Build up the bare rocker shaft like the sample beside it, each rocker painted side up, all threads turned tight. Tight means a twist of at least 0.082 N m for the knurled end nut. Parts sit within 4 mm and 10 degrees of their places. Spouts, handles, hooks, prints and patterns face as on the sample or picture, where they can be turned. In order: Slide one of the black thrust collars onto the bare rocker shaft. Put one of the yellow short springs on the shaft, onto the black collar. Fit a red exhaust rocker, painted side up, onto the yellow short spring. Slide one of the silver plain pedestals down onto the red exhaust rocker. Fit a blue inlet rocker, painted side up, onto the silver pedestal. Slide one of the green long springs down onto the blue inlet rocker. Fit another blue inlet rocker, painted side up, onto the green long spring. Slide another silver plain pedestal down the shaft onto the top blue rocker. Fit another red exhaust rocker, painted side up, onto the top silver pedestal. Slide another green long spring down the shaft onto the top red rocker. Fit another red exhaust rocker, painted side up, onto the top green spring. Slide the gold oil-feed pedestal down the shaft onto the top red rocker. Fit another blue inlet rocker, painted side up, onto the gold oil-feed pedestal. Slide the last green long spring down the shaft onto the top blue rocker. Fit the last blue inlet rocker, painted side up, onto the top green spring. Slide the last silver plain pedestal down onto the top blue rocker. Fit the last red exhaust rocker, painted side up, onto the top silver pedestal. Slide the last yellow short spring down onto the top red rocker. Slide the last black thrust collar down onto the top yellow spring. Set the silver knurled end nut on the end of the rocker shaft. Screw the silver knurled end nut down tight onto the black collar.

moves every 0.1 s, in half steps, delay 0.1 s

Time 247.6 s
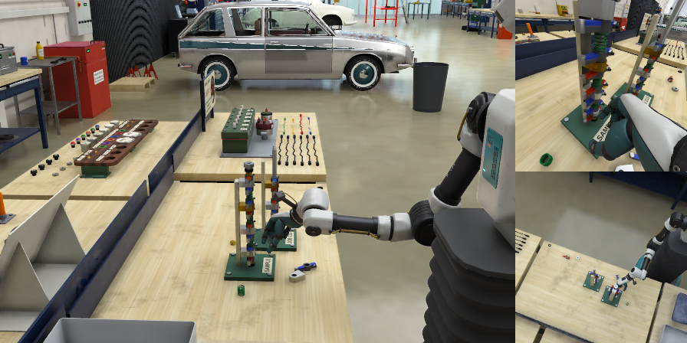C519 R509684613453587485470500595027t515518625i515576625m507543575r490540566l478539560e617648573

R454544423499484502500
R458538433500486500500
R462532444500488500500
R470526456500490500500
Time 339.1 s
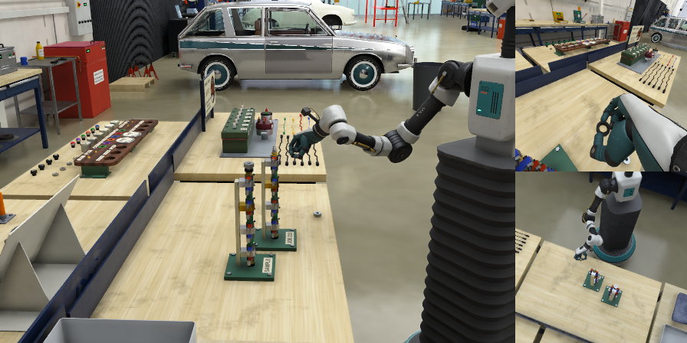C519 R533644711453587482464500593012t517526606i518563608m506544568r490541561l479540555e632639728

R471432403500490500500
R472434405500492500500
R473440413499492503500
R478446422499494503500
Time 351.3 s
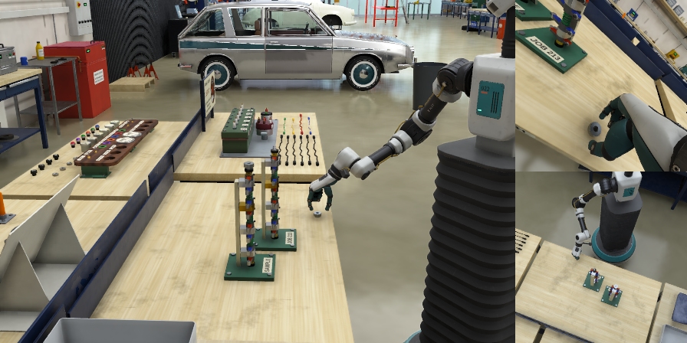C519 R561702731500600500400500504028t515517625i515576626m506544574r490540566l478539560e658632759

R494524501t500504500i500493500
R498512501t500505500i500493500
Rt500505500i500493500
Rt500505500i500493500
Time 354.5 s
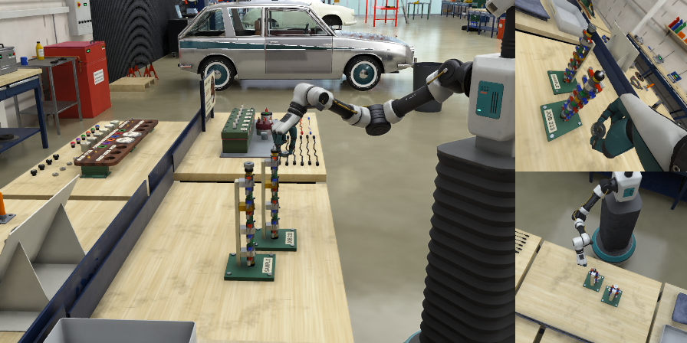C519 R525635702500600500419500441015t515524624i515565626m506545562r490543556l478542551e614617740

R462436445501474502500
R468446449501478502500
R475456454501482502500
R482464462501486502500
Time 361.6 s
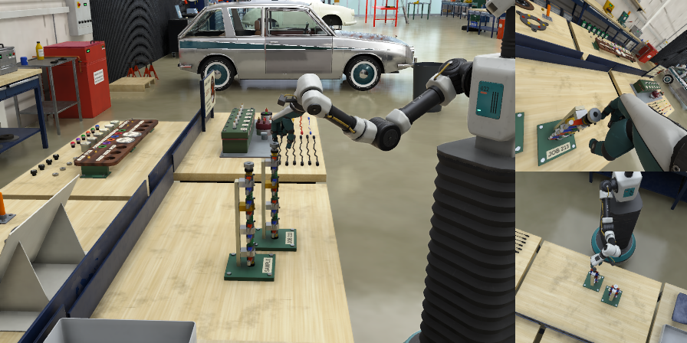C519 R524621677500600500431500573026t515519624i514577626m506544574r490540566l479540559e607614678

R515496477500472500500i501496500
R508496476500472500500
R502498477500472500500
R494498483500472500500
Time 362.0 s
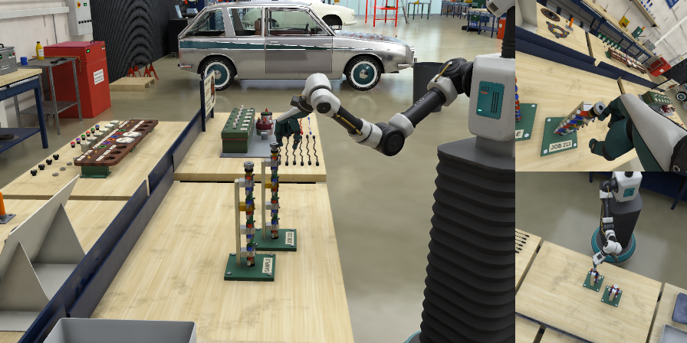C519 R528621673500600501419500559024t515519624i515572625m507544574r490540566l479540559e610618678

R488498488500472500500i501502500
R482496495500472500500
R482496500500474500500i500503500
R478496506498474501500i499504501
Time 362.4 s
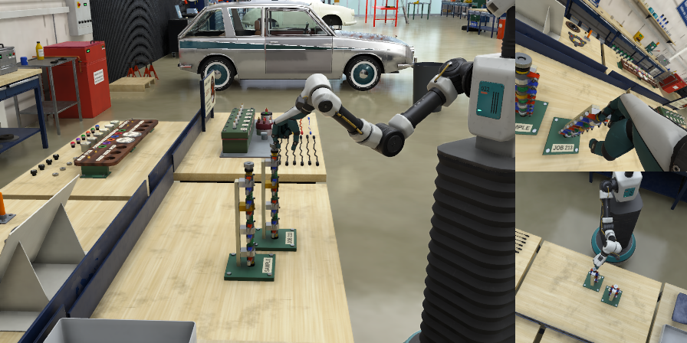C519 R525621670501600501409500542023t515519624i516571625m506544574r490540566l479540559e610619679

R479498512498474501500i499504501
R481496520500472500500i499504501
R485496525500472500500i499503500
R490496529500472500500i499503500
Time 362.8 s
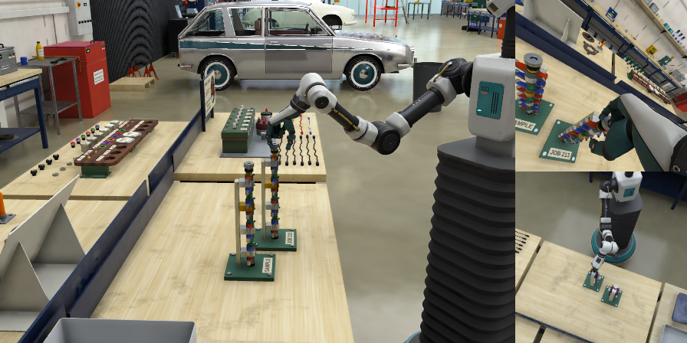C519 R521621672501600500403501525025t515519624i516574626m506544574r490540566l479540559e608618684

R496496533500474500500
R505496533501474502500
R510496531499472503500i500499500
R518496527498472501500i500498500
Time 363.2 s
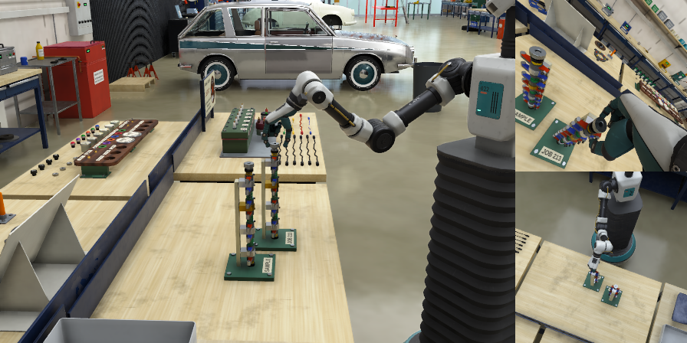C519 R519621678501600501400501507026t515519624i515577626m506544574r490540566l479540559e606619693

R523496524500472500500i500497499
R527498518500472500500i500496499
R530498512500472500500
R529496506499472498500i501495500
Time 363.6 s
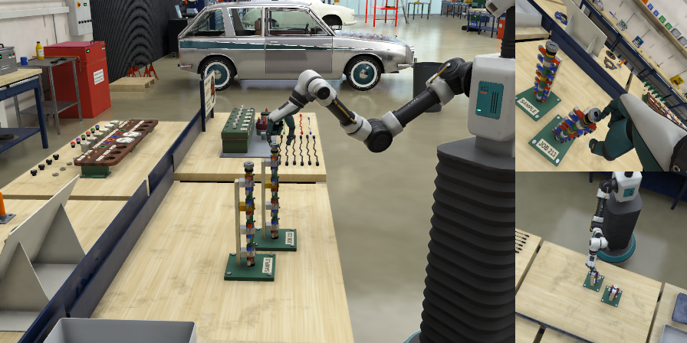C519 R522621683500600501401500488027t515519624i514577625m506544574r490540566l479540559e607622704

R530496497500472500500
R524496490500472500500
R519498484500472500500
R509498482499472498500
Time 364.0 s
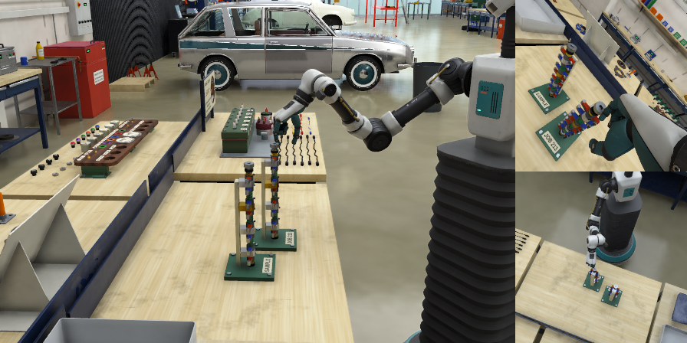C519 R527621684500600501404500470024t515519624i515572625m507544574r490540566l479540559e609623712

R504498480500472500500i501502500
R495498480500474500500
R489498481500472500500i500504500
R482496482500472500500i499505501
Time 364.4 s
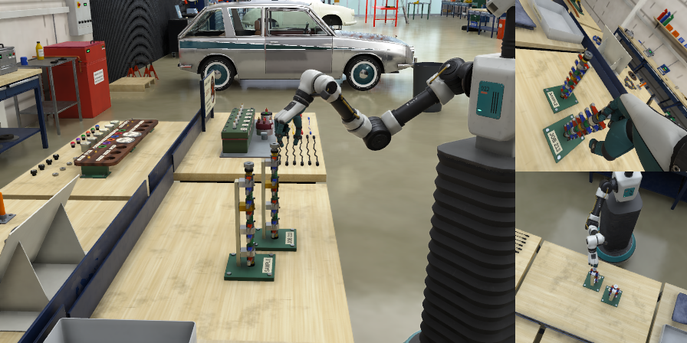C519 R528622681500600501412500453023t515519624i516570625m507544574r490540566l479540559e608622713

R478496486500472500500i499506501
R472496493498474501500i499505501
R471498501498474501500i499504500
R471496510500474500500
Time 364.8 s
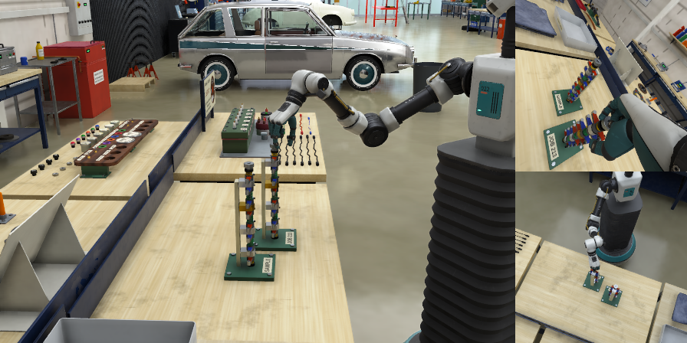C519 R524622678500600501422500438025t515519624i516574626m507544574r490540566l479540559e604618711

R475496512501474502500
R485496510
R497496504500492500500i500498500
R504496500500498500500
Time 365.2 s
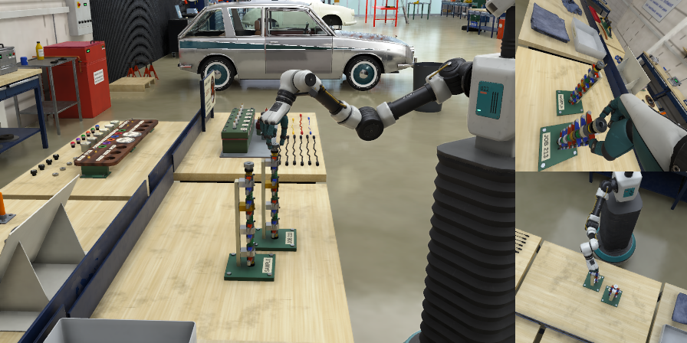C519 R518622680500600501433500426027t515519624i515577626m507544574r490540566l479540559e601612711

Ri500497500
R504496498
hold
Ri501497500
hold
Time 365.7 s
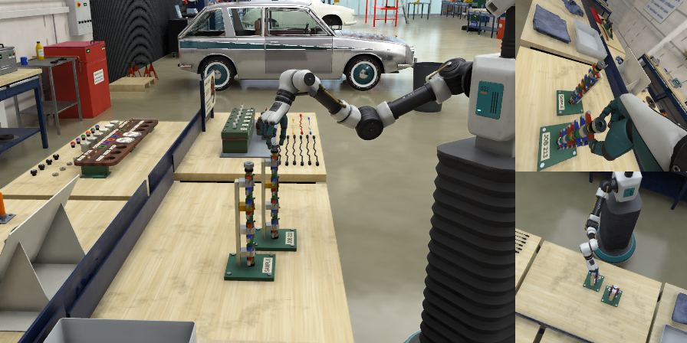C519 R518622680500600500433500425026t515519624i515576626m507544574r490540566l479540559e601612711

hold
R502494504i500497499
R496494515
R494496525
R498496532i500496499
R507496532
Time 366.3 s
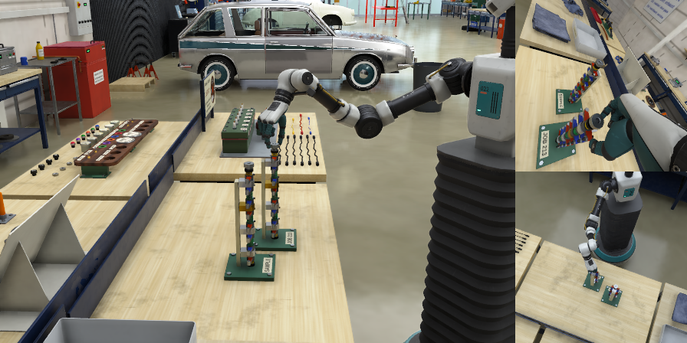C519 R517622683500600501433500425026t515519624i515576625m507544574r490540566l479540559e600611712

R516496528i500495500
R524496522
R531496514
R533496504
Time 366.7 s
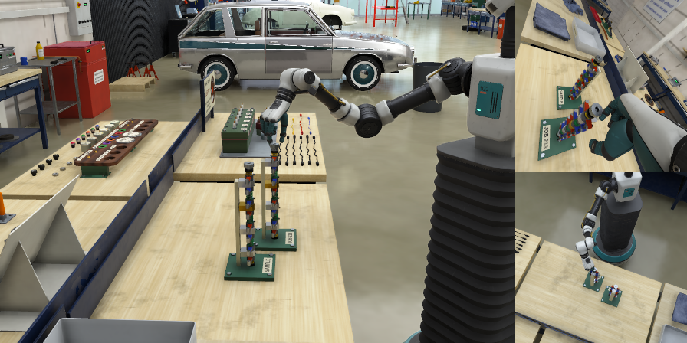C519 R519622688500600501433500426024t515519624i515573625m507544574r490540566l479540559e602612718

R534496497i501499500
R531498485i501500500
R525498479i501502500
R518498473
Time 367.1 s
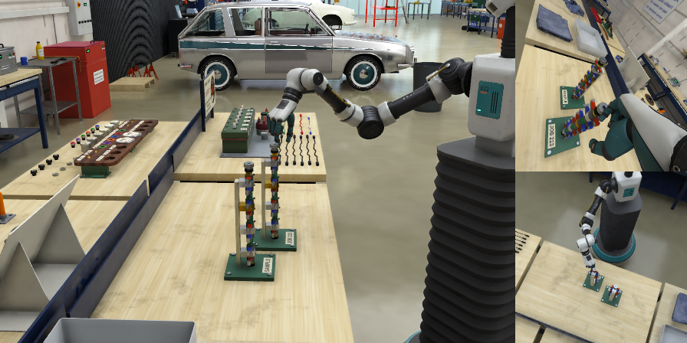C519 R525622687499600500433500426023t515519624i515570625m507544574r490540566l479540559e605615724

R509498469i500505501
R500498469
R490498469i499506501
R481498476i499506500
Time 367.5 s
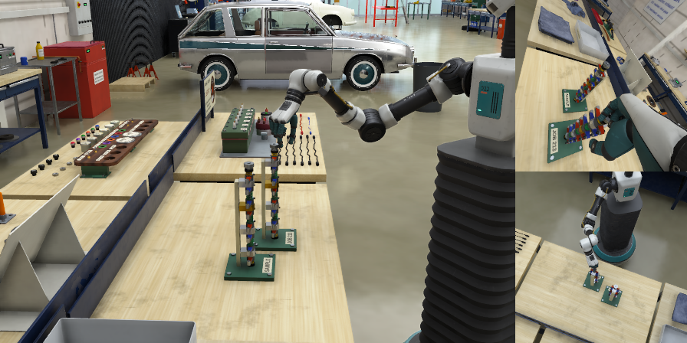C519 R526622682500600500433500425024t515519624i516572625m507544574r490540566l479540559e605617720

R475498481i499505500
R473496491
R473496500i499503500
R476496510i499501500
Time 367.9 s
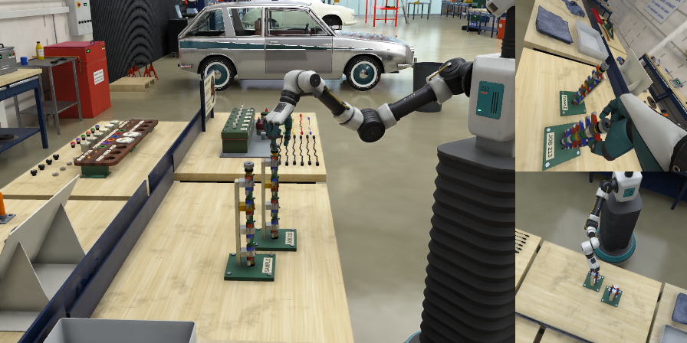C519 R521622678500600500434500425026t515519624i515577626m507544574r490540566l479540559e603615712

R481496516i500499500
R486496522i500497500
R495496527
R503496530
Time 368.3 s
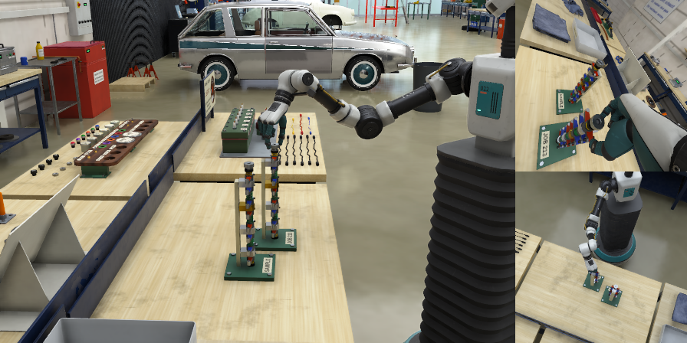C519 R517622682500600500433500425026t515519624i515577626m507544574r490540566l479540559e601611712

R511496528i500497500
R519496526i501496500
R528496520
R532496511i501496499
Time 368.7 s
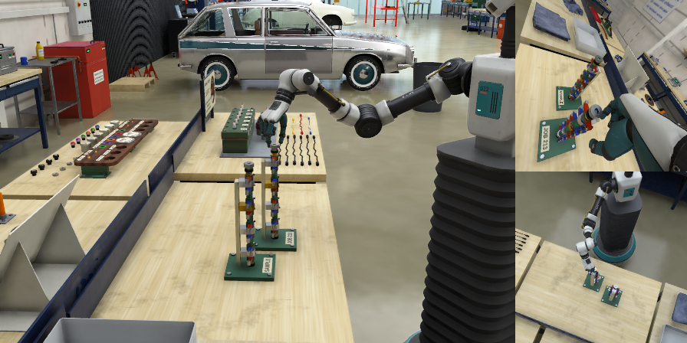C519 R518622688500600501433500426026t515519624i515576626m507544574r490540566l479540559e601612717

R534496501
R533498491
R529498482
R524498475
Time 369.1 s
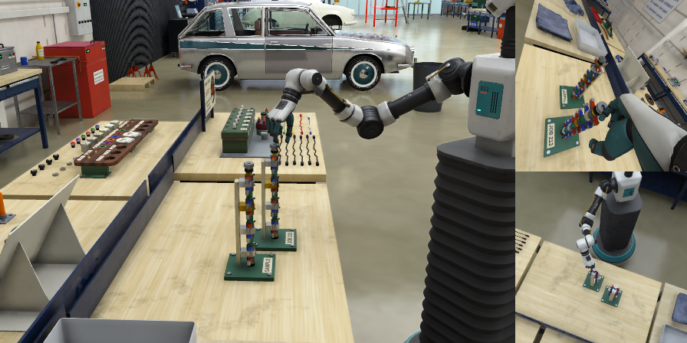C519 R524622688499600500433500426024t515519624i515571624m507544574r490540566l479540559e605614723

R515498471i500503501
R505498469i500504501
R495498467i500505501
R486498471i500505501
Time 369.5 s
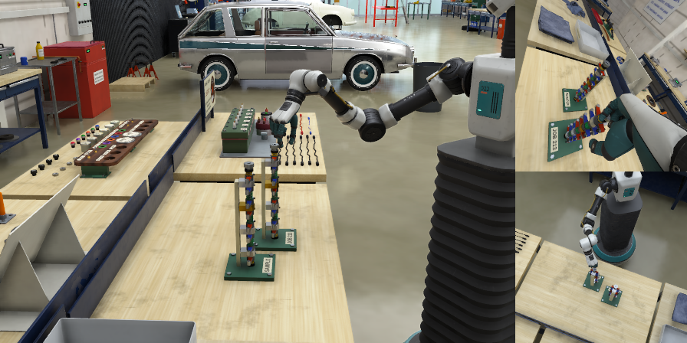C519 R527622683500600500433500425023t515519624i516571625m507544574r490540566l479540559e605617721

R478498477i499506501
R472498484
R471496494
R476496496
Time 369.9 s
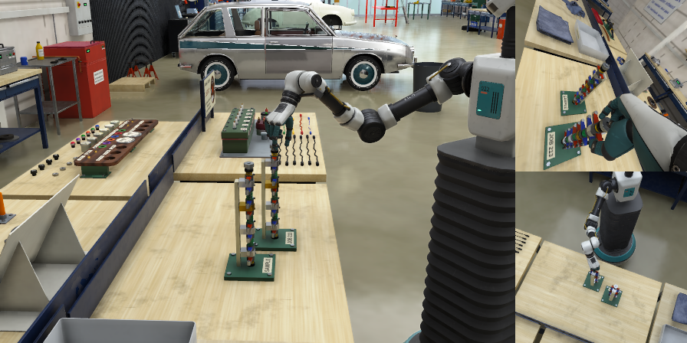C519 R522623679500600500433500425026t515519624i515577626m507544574r490540566l479540559e603615713

R487496491
R492496488i500498499
R488498495
R488496503
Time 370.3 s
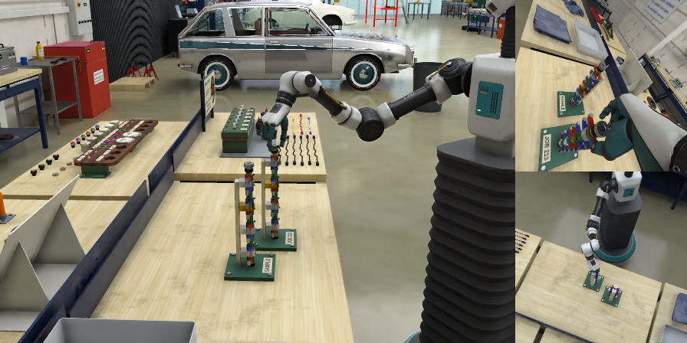C519 R518623677500600500433500425026t515519624i515576626m507544574r490540566l479540559e601613709

R493498504i500499500
hold
hold
hold
hold
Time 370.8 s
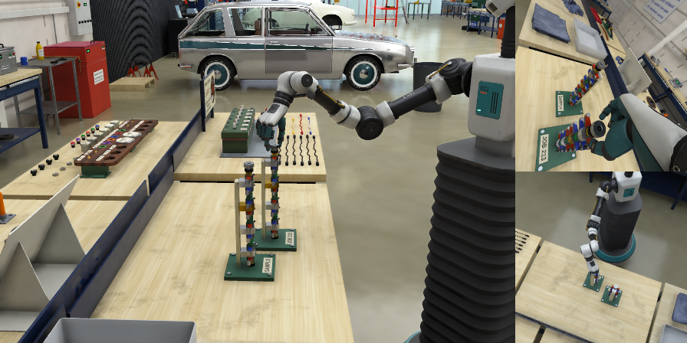C519 R516623678500600500433500425025t515519624i515575625m507544574r490540566l479540559e600611708

R510494506
R515494513
R508494521
R500494522
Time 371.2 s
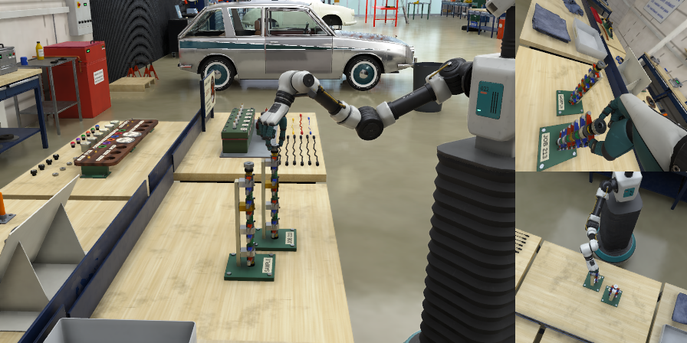C519 R518623680500600501433500426025t515519624i515575625m507544574r490540566l479540559e601612710

R494496525
R500496527
R508496525i500497500
R517496525
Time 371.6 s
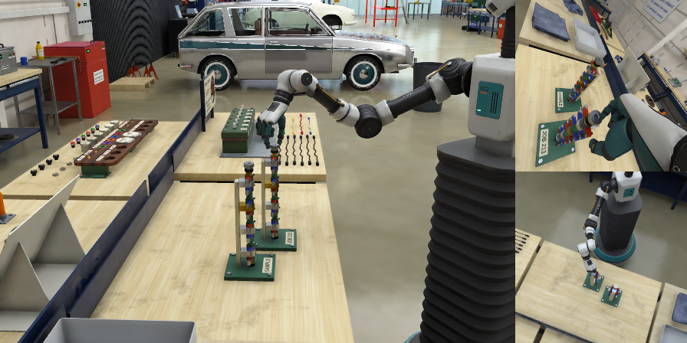C519 R517623684500600500433500425026t515519624i515576625m507544574r490540566l479540559e601611713

R521496521i500497500
R526496516
R530496507i501497500
R530496501
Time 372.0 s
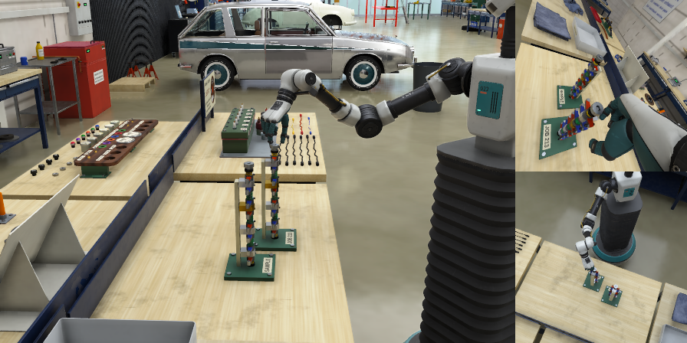C519 R520623689500600501433500426025t515519624i514575625m507544574r490540566l479540559e602613720

R524496504i501498500
R513498509i501500500
R489496510
R470498501i500502500
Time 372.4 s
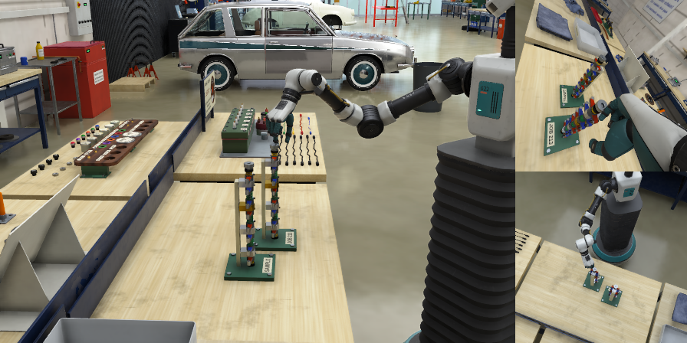C519 R523623690500600501433500426024t515519624i516573625m507544574r490540566l479540559e605614725

R460496486
R465496473
R476494460
R489496454
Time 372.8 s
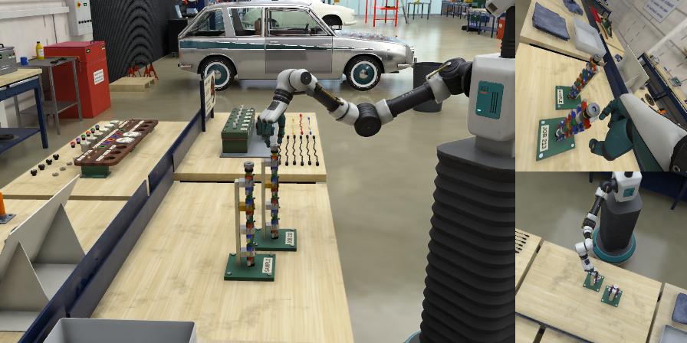C519 R516623687500600500433500425025t515519624i515574625m507544574r490540566l479540559e601611717

R504496454
R515498457
R516496472
hold
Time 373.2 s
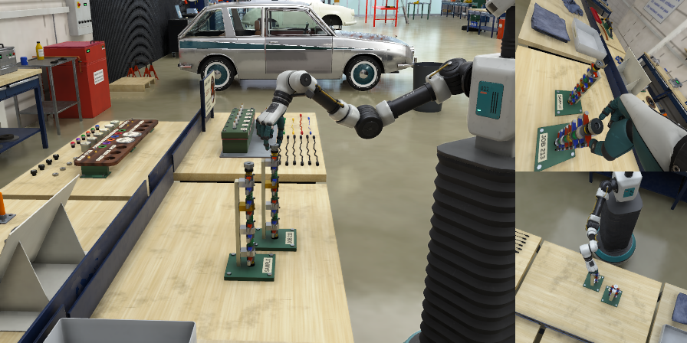C519 R516623679500600500433500425025t515519624i515574625m507544574r490540566l479540559e600611709

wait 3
R504496498
hold
hold
R510496506
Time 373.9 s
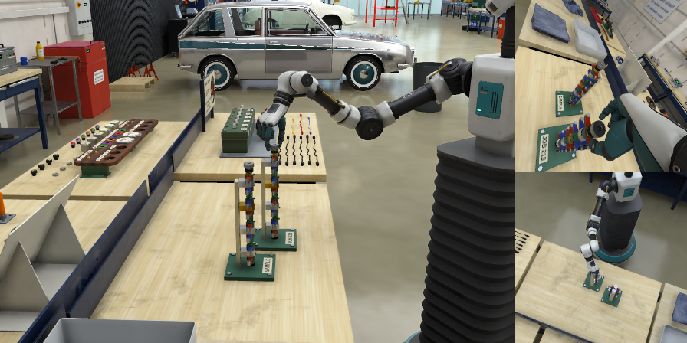C519 R516623678500600501433500425025t515519624i515574625m507544574r490540566l479540559e600611708

R515494513
R510494520
R499494521
R494496525
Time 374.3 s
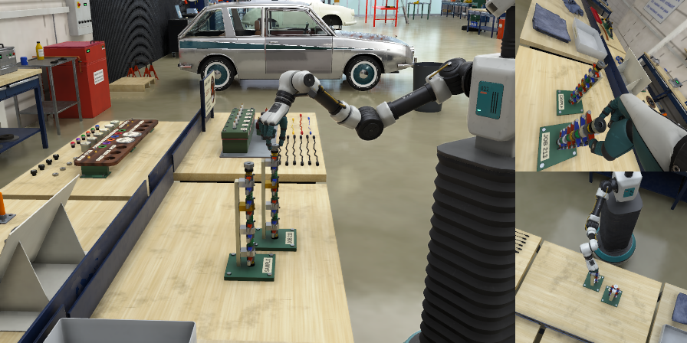C519 R518623680500600501433500425026t515519624i515576626m507544574r490540566l479540559e601612711

R498496528
R507496528
R512498525i500497500
R508496521
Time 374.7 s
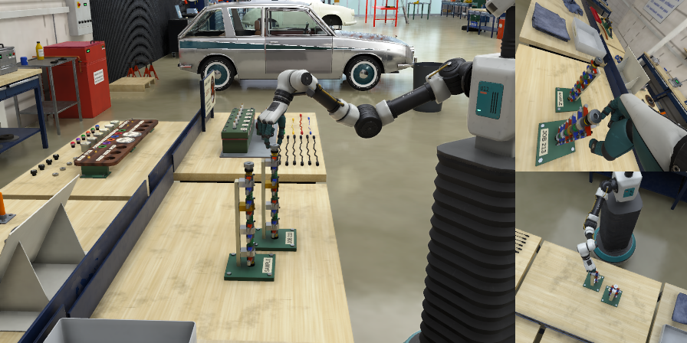C519 R517623685500600500433500425026t515519624i515577626m507544574r490540566l479540559e601611715

R498496510i500496499
R489494486i500498499
R485496460i500501500
R496496446
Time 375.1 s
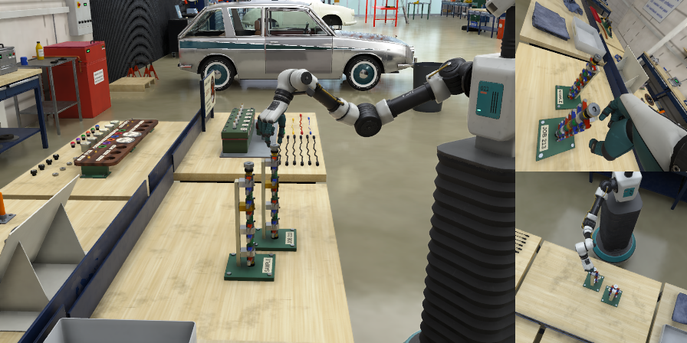C519 R516623687500600500433500426024t515519624i515573625m507544574r490540566l479540559e601611716

R510498448
R516498468
R511498486
hold
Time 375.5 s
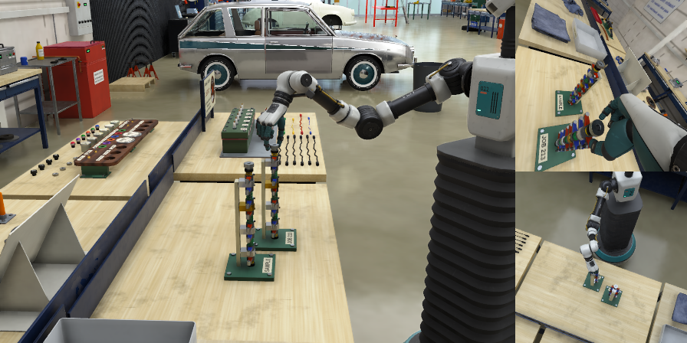C519 R516623678500600501433500425025t515519624i515575625m507544574r490540566l479540559e600611709

hold
hold
hold
hold
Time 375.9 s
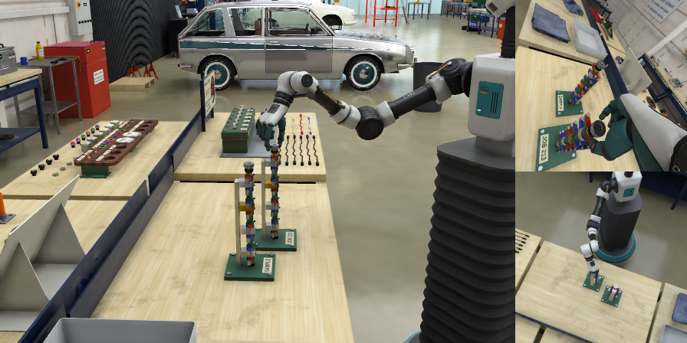C519 R516623678500600500433500425025t515519624i515575625m507544574r490540566l479540559e600611708

hold
hold
Rt500505500i500495500
hold
Ri500495500
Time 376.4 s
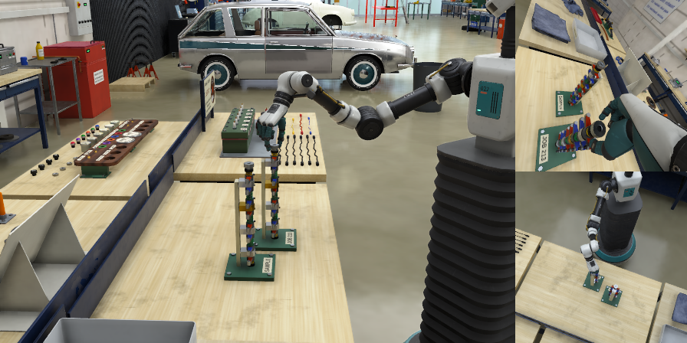C519 R516623678500600500433500425022t515521624i515572625m507544574r490540566l479540559e600611708

Rt500504500i500495500
R504494498t500504500i500495500
Rt500499500i500495500
Ri500495500
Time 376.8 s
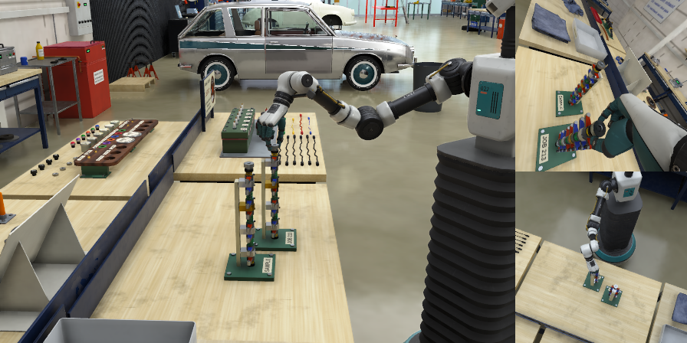C519 R516623678500600501433500425016t515524625i515567626m507544574r490540566l479540559e600611708

Rt500507499i500494499r500500499
Rt501514497i502489496m500500497r500500497l500500498
R504496500t502520495i503484494
Rm500500497r500500497l501500497
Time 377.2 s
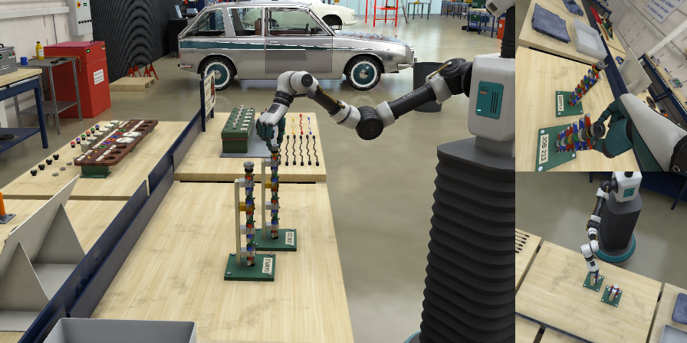C519 R516623678500600501433500425015t515525624i516565625m507544573r490540565l479540558e600611708

Ri502483495m500500497r500500497
Rm500500497r500500497l501500498
Rm500500497r500500497l500500498
hold
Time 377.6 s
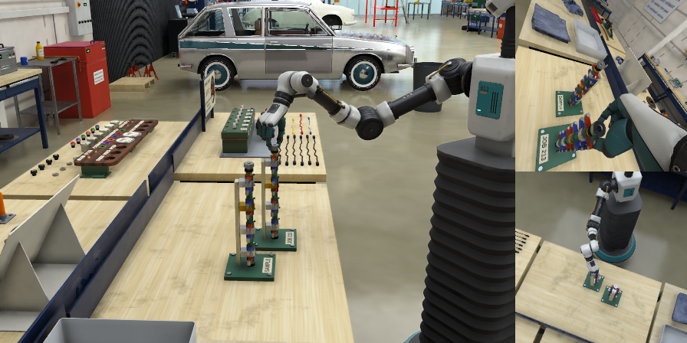C519 R516623678500600501433500425014t515525624i515565625m507544569r491540561l479540555e600611708

Rm500500497r500500497l500500498
R504496500500526500500
R503496501500568500500m500500497r500501498l500501498
R504496498500606500500
R504496498500622500500m500501498r499501499
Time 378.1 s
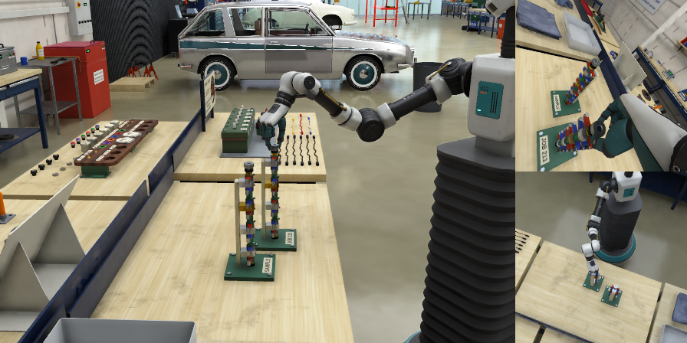C519 R516623678500600500421500438014t515526624i515565625m507544565r491540558l479540553e602614707

R504496498500624500500
R502496499502624499500i502484495m500501498r499501499l500501499
R504496500502626499500
R504496500504626498500t509518496r500501499
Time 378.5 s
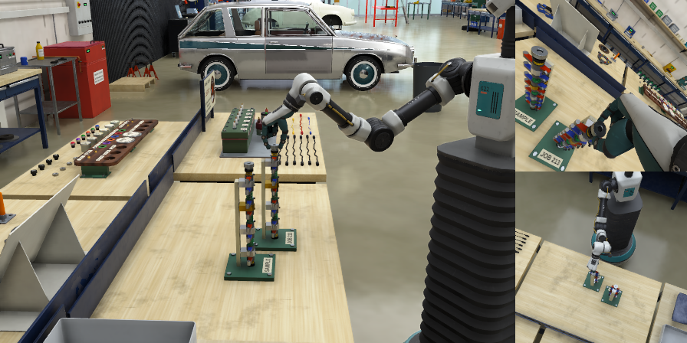C519 R516623678501600499401501514014t510526624i516565625m507545563r490541557l479541552e605618691

R505494497503606501500
R505494496503570501500t513517496r500502499
R505494497502536499500
R503494496500514500500t513517496
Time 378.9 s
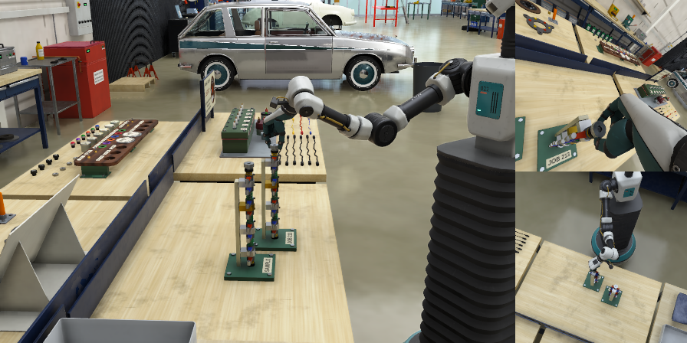C519 R517623679500600500432500574013t508527624i515564625m507545562r490542556l478542551e604609679

hold
hold
R501496493500514500500t514517496
R501496493500524500500
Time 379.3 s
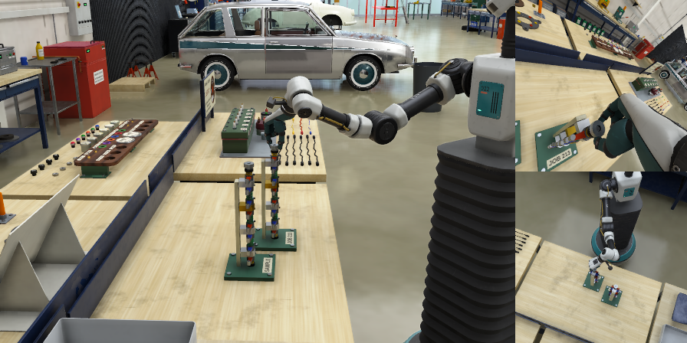C519 R517623679500600500437500578013t509527624i515564625m507545562r490543556l478542551e603608678

R501494493500522500500
hold
hold
R499496494
